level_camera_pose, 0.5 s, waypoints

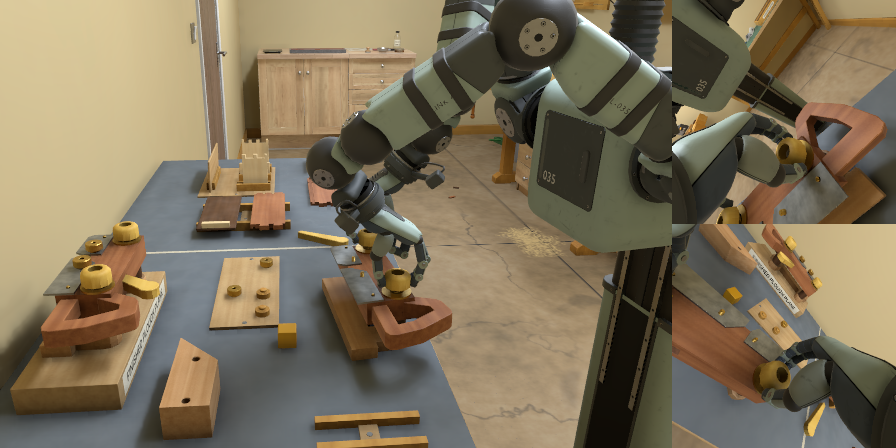R 57 385 913, 0 100 1, -100 0 -2, 33, tips 11 16 104, 20 61 105, 5 61 105, -9 36 47. L 91 387 755, -1 100 1, -98 -1 -20, 33, tips 13 -17 104, 20 -61 105, 6 -62 105, -9 -36 47. Base. Camera 1357, 0 37 93, 100 0 0
R514596478500600501400500498033t500500500i500500500m500500500r500500500 L523597439499600501402499480033t500500500i500500500m500500500r500500500 B500500500

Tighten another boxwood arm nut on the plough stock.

R514596478500600500403500525032t500499500i500501500m500501500 L523597439499600500400499507032t500501500i500499500m500499500
